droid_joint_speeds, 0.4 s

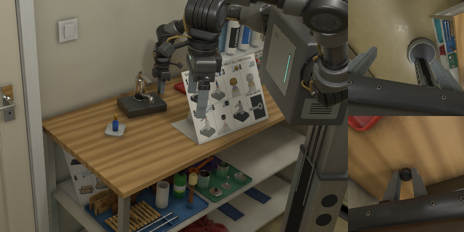R joints 74 63 -121 59 -47 15 -100, 424 -669 844, 0 0 -100, -23 97 0, 22. L joints -26 147 35 90 -84 49 123, 481 411 1371, 0 0 -100, 0 -100 0, 110. Torso joints 856. Base. Camera 693 1382 1890, -14 -86 -50, -99 12 8

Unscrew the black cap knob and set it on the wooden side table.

[-0.06, -0.04, 0.00, -0.07, 0.04, 0.03, 0.01, 1.00, 0.00, 0.00, 0.00, 0.00, 0.00, 0.00, 0.00, 0.00, 0.000, 0.000, 0.000, 0.000]
